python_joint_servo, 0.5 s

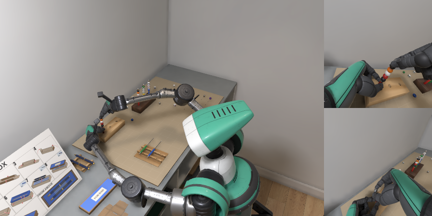R joints 141 16 -115 68 77 -78 129, 746 -112 170, 54 22 -81, 38 -92 0, 3, tips 15 34 125, 16 58 126, 7 45 63, -10 43 56, -22 42 50. L joints 99 8 -65 42 106 -43 28, 750 -101 79, -15 -86 -49, -98 18 0, 0, tips 16 -37 124, 16 -55 126, 6 -45 62, -10 -43 56, -22 -42 51. Torso joints 124. Base. Camera 10 905 1092, 29 -76 -58, -93 -36 1
right.servo_j([2.469, 0.282, -2.009, 1.181, 1.346, -1.368, 2.253])
right.gripper.move(0.003)
right.move_thumb(0.015, 0.034, 0.125)
right.move_index(0.016, 0.058, 0.126)
right.move_middle(0.007, 0.045, 0.063)
right.move_ring(-0.010, 0.043, 0.056)
right.move_little(-0.022, 0.042, 0.050)
left.servo_j([1.733, 0.134, -1.134, 0.739, 1.854, -0.755, 0.492])
left.gripper.move(0.000)
left.move_thumb(0.016, -0.037, 0.124)
left.move_index(0.016, -0.055, 0.126)
left.move_middle(0.006, -0.045, 0.062)
left.move_ring(-0.010, -0.043, 0.056)
left.move_little(-0.022, -0.042, 0.051)
torso.move(0.124)
base.move(0.000, 0.000, 0.000)

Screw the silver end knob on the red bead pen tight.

right.servo_j([2.327, 0.594, -1.795, 1.214, 1.644, -0.905, 1.219])
right.gripper.move(0.010)
right.move_thumb(0.015, 0.029, 0.125)
right.move_index(0.015, 0.064, 0.126)
right.move_middle(0.007, 0.044, 0.066)
right.move_ring(-0.010, 0.042, 0.060)
right.move_little(-0.022, 0.041, 0.053)
left.move_thumb(0.017, -0.060, 0.114)
left.move_index(0.021, -0.030, 0.112)
left.move_ring(-0.011, -0.043, 0.056)
left.move_little(-0.022, -0.042, 0.050)
